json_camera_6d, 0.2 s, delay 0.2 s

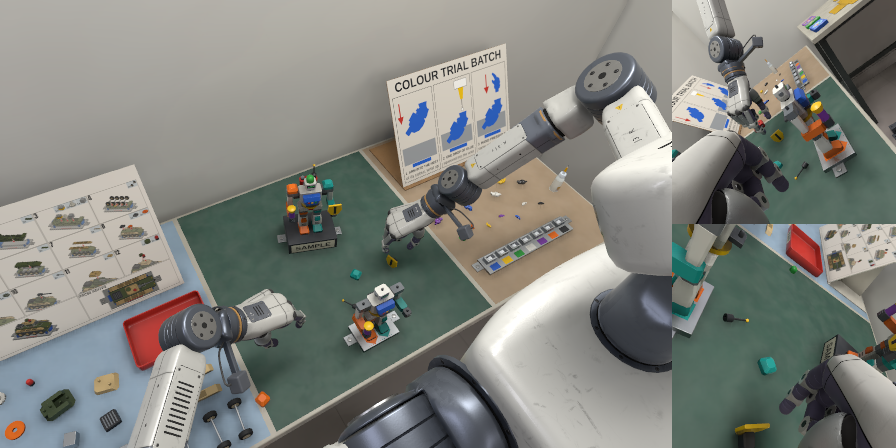R 151 56 1098, -7 57 82, -97 14 -18, 28, tips 15 17 124, 15 76 126, 6 43 74, -10 40 66, -21 39 60. L -94 205 859, 16 48 86, -80 57 -17, 25, tips 14 -19 124, 15 -75 125, 6 -43 74, -10 -40 66, -21 -39 59. Base. Camera 960, 5 -61 -79
{"right": {"position": [0.151, 0.056, 1.098], "rotation": [0.213, 0.811, -0.545, -0.974, 0.137, -0.178], "gripper": 0.028, "thumb": [0.015, 0.017, 0.124], "index": [0.015, 0.076, 0.126], "middle": [0.006, 0.043, 0.074], "ring": [-0.010, 0.040, 0.066], "little": [-0.021, 0.039, 0.060]}, "left": {"position": [-0.094, 0.205, 0.859], "rotation": [0.578, 0.661, -0.479, -0.800, 0.574, -0.173], "gripper": 0.025, "thumb": [0.014, -0.019, 0.124], "index": [0.015, -0.075, 0.125], "middle": [0.006, -0.043, 0.074], "ring": [-0.010, -0.040, 0.066], "little": [-0.021, -0.039, 0.059]}, "base": [0.000, 0.000, 0.000]}

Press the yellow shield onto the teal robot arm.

{"right": {"position": [0.150, 0.058, 1.097], "rotation": [0.429, 0.842, -0.327, -0.889, 0.328, -0.321], "gripper": 0.028, "thumb": [0.015, 0.017, 0.124], "index": [0.015, 0.076, 0.126], "middle": [0.006, 0.043, 0.074], "ring": [-0.010, 0.040, 0.066], "little": [-0.021, 0.039, 0.060]}, "left": {"position": [-0.094, 0.205, 0.859], "rotation": [0.578, 0.661, -0.479, -0.800, 0.574, -0.173], "gripper": 0.025, "thumb": [0.015, -0.019, 0.124], "index": [0.015, -0.075, 0.125], "middle": [0.006, -0.044, 0.074], "ring": [-0.010, -0.041, 0.066], "little": [-0.021, -0.039, 0.059]}, "base": [0.000, 0.000, 0.000]}
